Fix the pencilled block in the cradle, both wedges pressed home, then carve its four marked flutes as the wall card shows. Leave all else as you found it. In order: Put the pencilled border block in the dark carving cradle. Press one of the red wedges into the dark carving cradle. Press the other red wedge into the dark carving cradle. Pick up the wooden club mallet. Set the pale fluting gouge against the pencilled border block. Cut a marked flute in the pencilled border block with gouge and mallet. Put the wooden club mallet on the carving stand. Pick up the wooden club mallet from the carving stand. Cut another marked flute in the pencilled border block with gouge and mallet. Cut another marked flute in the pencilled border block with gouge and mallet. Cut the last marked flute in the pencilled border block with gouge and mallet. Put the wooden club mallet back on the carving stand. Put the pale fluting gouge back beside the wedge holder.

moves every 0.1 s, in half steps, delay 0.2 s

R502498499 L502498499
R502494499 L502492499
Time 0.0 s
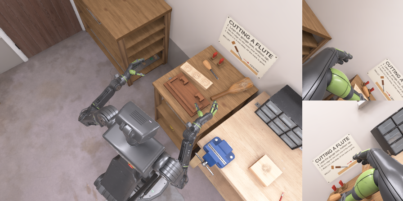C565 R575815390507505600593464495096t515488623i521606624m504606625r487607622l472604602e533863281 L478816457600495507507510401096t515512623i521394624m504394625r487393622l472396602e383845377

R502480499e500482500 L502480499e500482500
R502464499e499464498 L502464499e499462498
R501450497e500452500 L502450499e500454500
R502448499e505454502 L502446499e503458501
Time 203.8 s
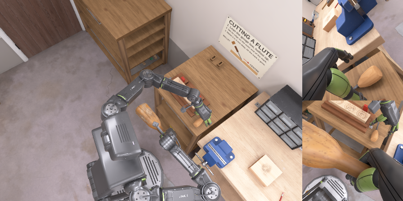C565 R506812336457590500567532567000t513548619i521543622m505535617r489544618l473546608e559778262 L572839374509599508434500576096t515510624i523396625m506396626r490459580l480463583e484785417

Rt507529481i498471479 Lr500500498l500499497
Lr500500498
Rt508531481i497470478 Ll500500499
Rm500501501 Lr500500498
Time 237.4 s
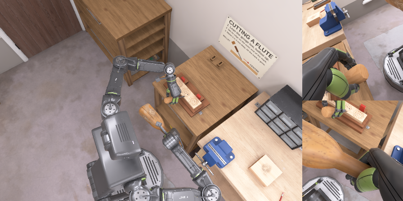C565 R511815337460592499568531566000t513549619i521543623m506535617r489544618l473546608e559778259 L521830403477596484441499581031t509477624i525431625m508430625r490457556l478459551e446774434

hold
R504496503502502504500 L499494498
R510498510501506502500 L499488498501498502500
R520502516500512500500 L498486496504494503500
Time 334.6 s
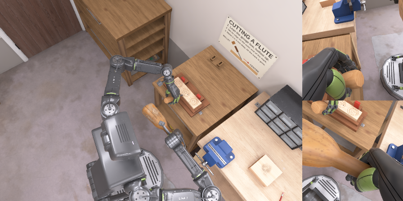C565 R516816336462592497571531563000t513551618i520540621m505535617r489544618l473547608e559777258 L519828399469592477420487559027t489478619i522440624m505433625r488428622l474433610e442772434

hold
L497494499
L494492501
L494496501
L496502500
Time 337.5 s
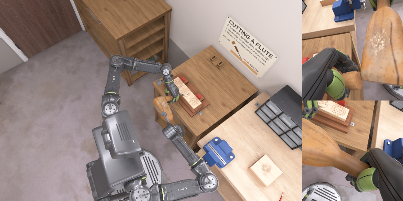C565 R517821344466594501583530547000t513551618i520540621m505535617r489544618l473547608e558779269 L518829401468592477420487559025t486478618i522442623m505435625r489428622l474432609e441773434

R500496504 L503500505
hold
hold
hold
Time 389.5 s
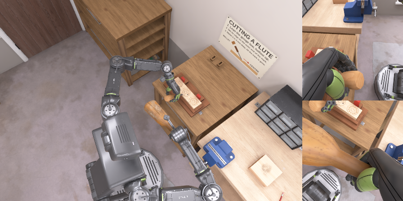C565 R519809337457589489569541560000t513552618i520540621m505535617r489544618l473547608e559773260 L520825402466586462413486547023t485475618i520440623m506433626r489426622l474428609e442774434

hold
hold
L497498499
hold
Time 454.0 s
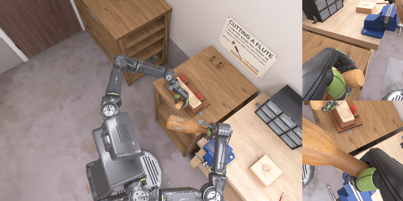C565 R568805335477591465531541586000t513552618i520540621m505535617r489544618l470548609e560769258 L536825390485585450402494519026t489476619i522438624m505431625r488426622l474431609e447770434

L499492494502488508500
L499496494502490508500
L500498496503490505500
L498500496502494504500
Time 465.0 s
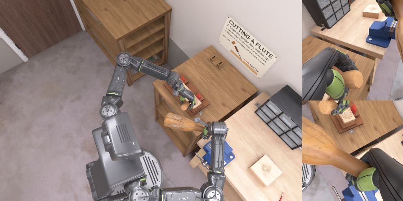C565 R564804336476590465535542584000t513552618i520540621m505535618r489544618l469549609e560769258 L546816382492591460401496511023t485473617i522439623m505431626r491423622l474428609e455764433

Rt506526485i497480488l497500500 L546542455522518481500
Rt505526484i497479486l501500500 L541538462518514483500
L534546470516512487500
L529550482510510490500
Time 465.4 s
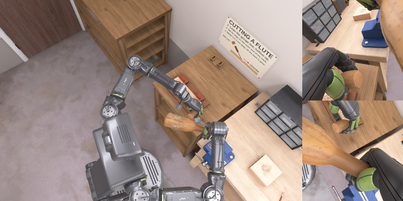C565 R564805336476590465535542584000t513552618i520540621m505535618r489544618l471547608e560769258 L557825372501597477404508527023t485473617i522439623m505431626r491423622l474428609e469765428

L524554489507508492500
L520556494506504494500
L518552495506504494500
Rt506526485i497480487l496500500 L517546493506504494500e525524482
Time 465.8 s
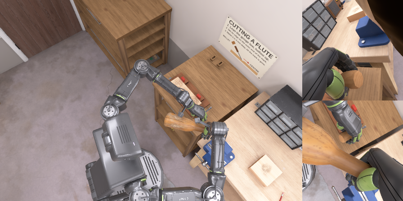C565 R564805336476590465535542584000t513552618i520540621m505535618r489544618l472547608e560769258 L564837368507599485407512535023t485473617i522439623m505431626r491423622l474428609e477771425

L513536495e521518484
Rt505526484i497479486l502500500 L508524498503502496500e515510490
L502516499e508510493
hold
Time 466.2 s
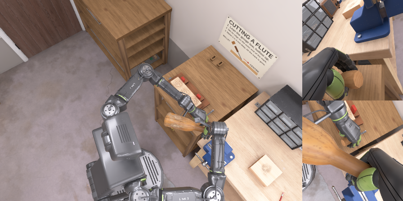C565 R564804336476590465535542584000t513552618i520540621m505535618r489544618l470548609e560768258 L569847368510599488409514538023t485473617i522439623m505431626r491423622l474428609e482776421

L498494496
hold
hold
L497502499
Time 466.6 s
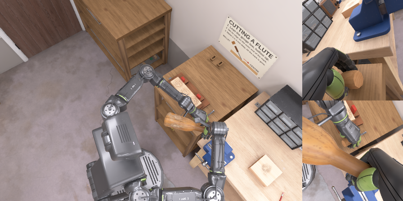C565 R564805336476590465535542584000t513552618i520540621m505535618r489544618l473547608e560768258 L569850368511599488409514539023t485473617i522439623m505431626r491423622l474428609e483777421

L497508499r499504500l500504500
L496516497
L498516496
L499512498
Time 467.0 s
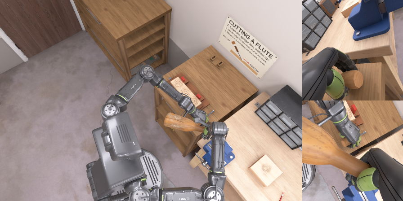C565 R564805336476590465535542584000t513552618i520540621m505535618r489544618l473547608e560768258 L569851368510599488409514539023t485473617i522439623m505431626r490423622l474428609e483778421

L498506496
hold
L496500497t514473495i499509497m500509497l500502500
Lt505491499i500503499m500503499r500501500l500501500
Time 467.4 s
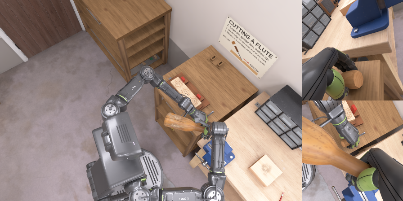C565 R564805336476590465535542584000t513552618i520540621m505535618r489544618l473547608e560768258 L569854368511599488409514539023t485473617i522439623m505431626r490423622l474428609e483780420

L497498499501502502500t500501500i500499500m500499500r500499500l500499500
L497498499503506501500t500503500i500497500m500497500r500496500l500497500
L499498498503510501500t500504500i500495500m500495500r500494500l500495500
L500496500504512500500t514517504i500480502m499484500r499485499l499484500
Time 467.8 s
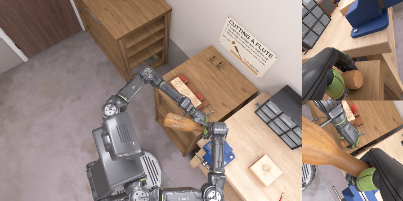C565 R564805336476590465535542584000t513552618i520540621m505535618r489544618l473547608e560768258 L569854368510599489409514539026t484475617i522438623m506431626r490423623l474428609e483779420

L500496500504514500500t522517506i499481502m499487500r498489499l499491500
L499498503507516501500t523510505m499492499r498497499l499494499
L499496503507520501500t515502503r499505500
L501496502508524502500t509498501i500498500
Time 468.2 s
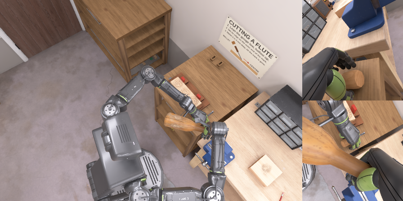C565 R564805336476590465535542584000t513552618i520540621m505535618r489544618l473547608e560768258 L570854369509599490413513547056t497490621i522421625m505417626r489410622l473414610e485777419

L500498504510528501500
L503496505510530501500t503499500
L501496506510532501500
L500496504512536501500
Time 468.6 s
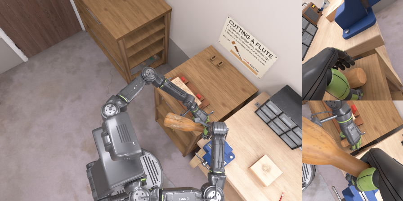C565 R564805336476590465535542584000t513552618i520540621m505535618r489544618l473547608e560768258 L570854370507600495422508562060t513491624i521416625m504415625r488414622l473413609e486780418

L500498504512536501500
L501496502507524501500
hold
L497498499503502501500
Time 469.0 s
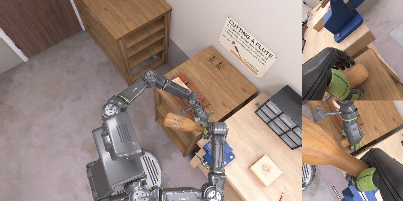C565 R564805336476590465535542584000t513552618i520540621m505535618r489544618l473547608e560768258 L571854372505600501441502580061t515491624i521416625m504415625r488415622l473413609e488783415

hold
L499496498
hold
hold
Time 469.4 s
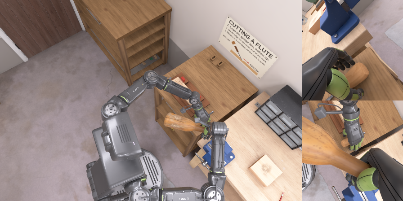C565 R564805336476590465535542584000t513552618i520540621m505535618r489544618l473547608e560768258 L571854372504600503444500583061t515491624i521416625m504415625r488415622l473413609e489784414

L497498499
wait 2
L500498500t500495500i500505500m500505500r499505500l500505500
Lt500494500
Li500505500m500505500r500505500l500505500
L499498498t500496500i500505500m500505500r500505500l499505500
L499498498500502500500t500496500i500505500m500505500r500505500l499505500
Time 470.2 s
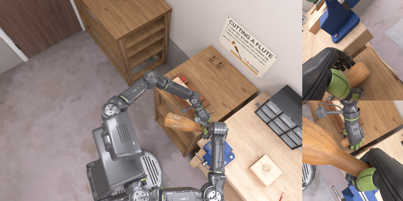C565 R564805336476590465535542584000t513552618i520540621m505535618r489544618l473547608e560768258 L571854372504600503444500583053t515487624i521420625m504419625r487418622l473418609e489784414

Lt500496500i500505500m500505500r500505500l500505500
Lt500496500i500505500m499505500r500506500l500505500
Lt500496500i500505500m499505500r500506500l500505500
Lt500496500i500505500m500505500r500506500l500505500
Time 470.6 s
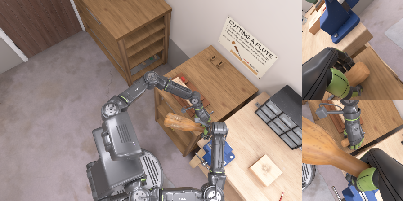C565 R564805336476590465535542584000t513552618i520540621m505535618r489544618l473547608e560768258 L572854372504600502445500583042t515482624i521426625m505425625r487424622l472424609e490784414

Lt500501500i500499500m500505500r500506500l500505500
Lm500505500r500506500l500505500
Lt501492499i500505499m500501499
Lt502474494i499514497m500504498
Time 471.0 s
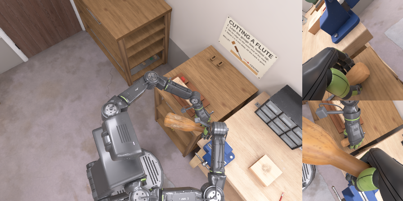C565 R564805336476590465535542584000t513552618i520540621m505535618r489544618l473547608e560768258 L572854372504600502445500583036t515481624i521429626m504431625r487432622l473430609e490784414

Lt504460486i499521494m501508496
Lt504458483i499523492m501511496r500503499
Lt504459483i500525492m501513496r501508497l500501500
Li500526492l500502500
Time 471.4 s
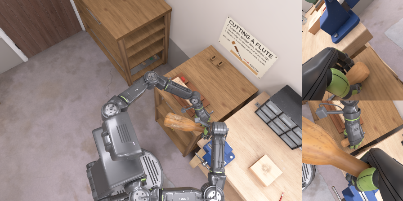C565 R564805336476590465535542584000t513552618i520540621m505535618r489544618l473547608e560768258 L572854372504600502445500583033t515478624i521429625m504431625r487435622l473433609e490784414

hold
hold
hold
hold
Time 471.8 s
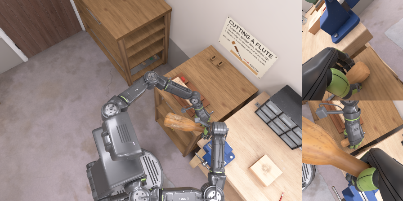C565 R564805336476590465535542584000t513552618i520540621m505535618r489544618l473547608e560768258 L572854372504600502445500583032t515478624i522430626m505432625r488436622l473435609e490784414

R498492496 L496490497e503490501
R499490494504498507500 L496478497
R499488489504494507500 L494456497
R500482487504492507500 L492438493
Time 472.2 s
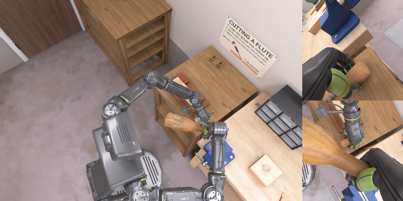C565 R564805336476590465535542584000t513552618i520540621m505535618r489544618l473547608e560769258 L571853372504600502445500583032t515478624i522430626m505432625r488436622l473435609e490783414

R499482482503492510500 L487430493500498500500
R499480480503490510500 L481428499496496502500
R500480479503490510500 L470432507493492504500e477466521
R501480481503490510500 L458438516489486508500e467468527
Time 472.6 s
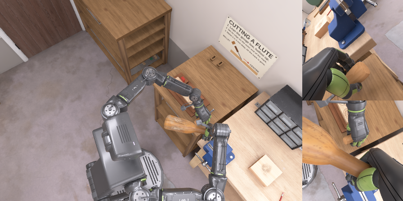C565 R565802333475590463529543586000t513552618i520540621m505535618r489544618l473547608e560768256 L570841372504600502444500583032t515478624i522430626m505432625r488436622l473435609e488777417

R500482484502490508500 L444446528484480513500e452474533
R497484486500492509500 L432452539479476516500
R497484490502494508500 L433458545479474516500
R498492492 L436472546480472518500
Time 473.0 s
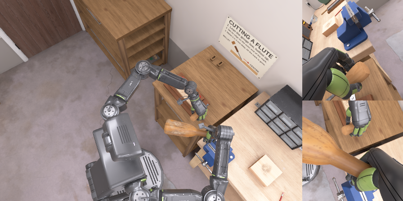C565 R565799329476589461521544587000t513552618i520540621m505535618r489544618l473547608e560769255 L560829376497600493434504575032t515478624i522430626m505432625r488436622l473435609e479770423

L439474547478472519500
L441478547478474519500
R499494498 L448486542481478515500
L456494533486480512500e456500510
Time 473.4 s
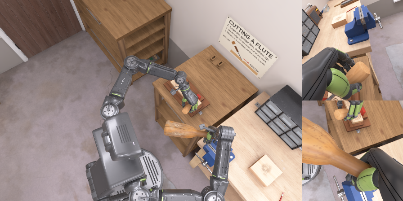C565 R565798328475589461519544588000t513552618i520540621m505535618r489544618l473547608e560768254 L546822386488596475420505559032t515478624i522430626m505432625r488436622l473435609e463769431

L467506522490486510500e467498506
L475514513492490507500
L485516506
L492506502499498503500
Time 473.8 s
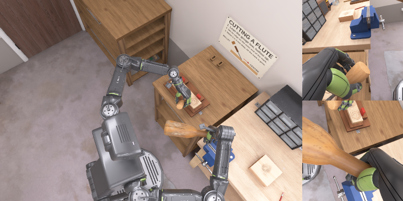C565 R565798328475589461519544588000t513552618i520540621m505535618r489544618l473547608e560767254 L538822392484592463412504548032t515478624i522430626m505432625r488436622l473435609e452769433

L496500500
hold
hold
hold
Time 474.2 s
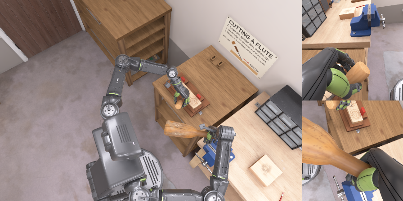C565 R565798328475589461519544588000t513552618i520540621m505535618r489544618l473547608e560768254 L536824393483591462411503546032t515478624i522430626m505432625r488436622l473435609e450770434

hold
hold
R497494495 L500498496
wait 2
L498496496
hold
Lt503459483i498525491m500513495r501506498
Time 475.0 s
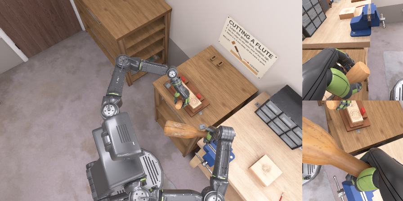C565 R565798327475589461519544588000t513552618i520540621m505535618r489544618l473547608e560768253 L536825393483591462411503546032t515478624i522430626m505432625r488436622l473435609e450770434

L501498497
L501502497501498497500
L503504496
L503504496
Rt504525485i497478485 L501506497
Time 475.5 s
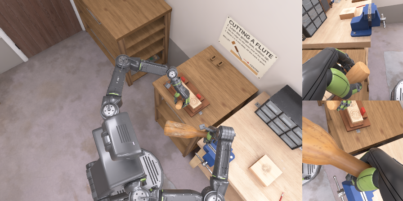C565 R565798327475589461519544588000t513552618i520540621m505535618r489544618l473547608e560768253 L537825393484591462411503546032t515478624i521430625m504432625r488436622l473435609e450770434

L499506498
hold
L498498496
hold
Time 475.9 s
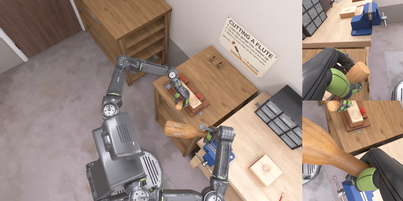C565 R565798327475589461519544588000t513552618i520540621m505535618r489544618l473547608e560768253 L537827393484591462411504545032t515478624i521430626m504432625r488436622l473435609e451771434

hold
R532540564501526490500 L498498496
R564586631502554474500
R572612663503568467500t505525485i497479486l497500500
R557596649504560469500 L498500501
R510522540504516491500
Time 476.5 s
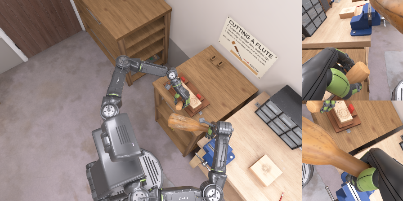C565 R572808341478591465539541582000t513552618i520540621m505535618r489544618l473547608e559769264 L537827392484591462411503546032t515478624i521430625m504432625r488436622l473435609e451771434

R467440418506478515500t509535478i498486490l503496499e523486420 Lt513455482i500520493m500511496r500507498
R446392345502456529500i498482488e529470373
R445396352501452531500t509531479i497481488 Lt508455482i499520493r500506498
R456420392501460527500
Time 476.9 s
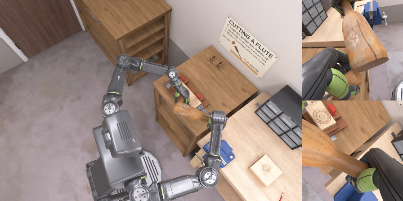C565 R575814351480592467549538578000t513552617i520539621m505535617r489544618l471549609e558771271 L537828394484591462411504545033t509481624i522434625m504433625r488434622l473435609e451771434

R473454446501476518500 L499500507500500500500t505456483i498522492
R490478485501490511500
hold
hold
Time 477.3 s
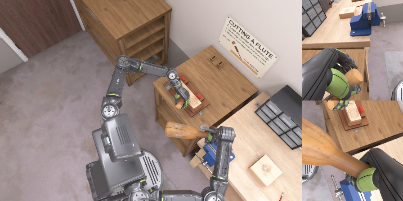C565 R567798327477589461519544588000t513552617i520540621m505535617r489544618l473547608e560767254 L537827392484591462411503546033t510480624i522434625m504432625r487434622l473435609e451771433

hold
Rt509530480i497480487 Lt505456483r501507498
R496494493 L497496495
R497494495
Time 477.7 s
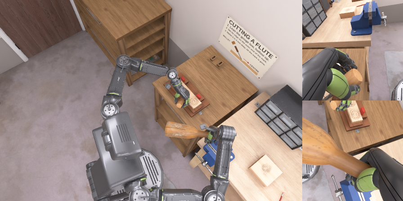C565 R567798327477589460518544588000t513552617i520540621m505535617r489544618l473547608e560767254 L537827393484591462411503546033t509480624i522434625m504432625r487434622l473435609e451771434

L498496496
R498494496
L498496496t506457484m501513495
hold
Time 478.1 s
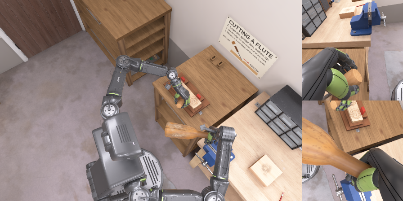C565 R566798327477589460518544588000t513552617i520540621m505535617r489544618l473547608e560767253 L537827392484591462411503546032t507480624i522434625m504432625r487433622l473435609e451771434

L497494495
L493490492
L489482488502500499500
Rt509530481i497479486 L485468481504502498500
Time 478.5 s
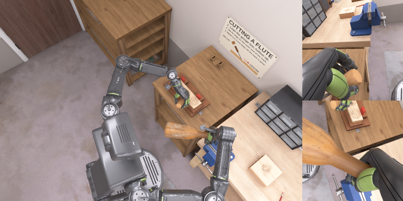C565 R566798327477589460518544588000t513552617i520540621m505535617r489544618l473547608e560767253 L537827392484591462411503546032t506480623i522434625m505432625r487432623l473435609e451771434

L487462471505506497500
L500470457506512494500
L521482446511516492500
L543500441517522489500e568490486
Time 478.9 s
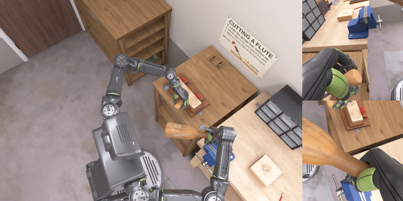C565 R566798327477589460518544588000t513552617i520540621m505535617r489544618l473547608e560767253 L534821388485592465412504548032t505480623i522435625m505432625r487432623l473435609e448769434

L561514440517526486500e591494478
L567522439519528485500
L564526441519526485500
L558530451516524487500
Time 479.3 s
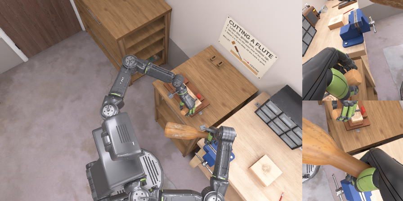C565 R566798326477589460518544588000t513552617i520539621m505535617r489544618l473547608e560767253 L545823376488597478423505563032t505480623i522435625m505432625r487432623l473435609e461768431

L549536464513518491500
L537544480510512493500
L531548490506508494500e535526477
L528554496504506495500e533528478
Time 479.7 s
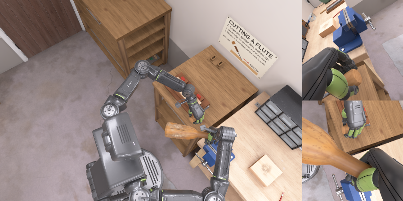C565 R566798326477589460518544588000t513552617i520539621m505535617r489544618l473547608e560767253 L557831368493599491434502575032t505480623i522435625m505432625r487432623l473435609e478770424

L527554499504506495500e532530476
Rt509529481i497478485 L522552502505504497500
L521534500503504496500
L511528499
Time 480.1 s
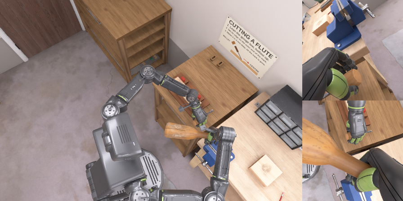C565 R566798326477589460518544588000t513552617i520539621m505535617r489544618l473547608e560768253 L564843367495600494438502579032t505480623i522435625m505432625r487432623l473435609e485776419

L506514499501500497500
hold
hold
L497496499502500499500t507457484r501510497
